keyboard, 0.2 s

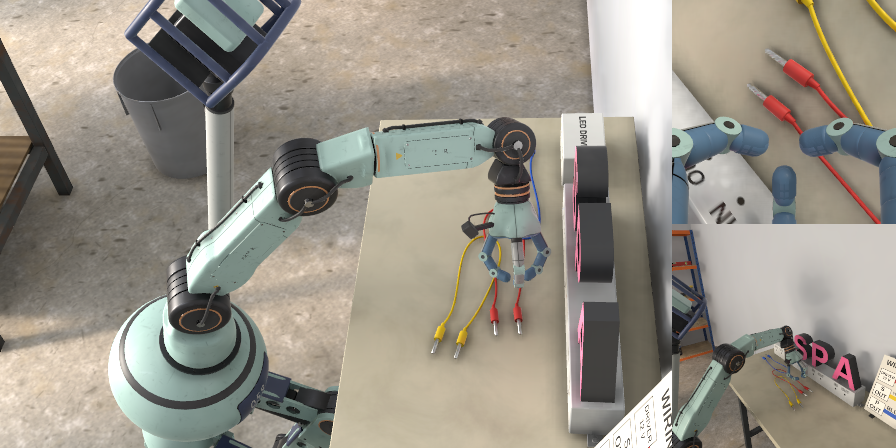R 134 1318 1045, -1 85 -53, 2 53 85, 25, tips 0 -21 133, 18 11 133, -18 11 133. Base. Camera 2227, -10 73 68, 99 14 0

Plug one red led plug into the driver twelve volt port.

> a1 f5 s4 x1
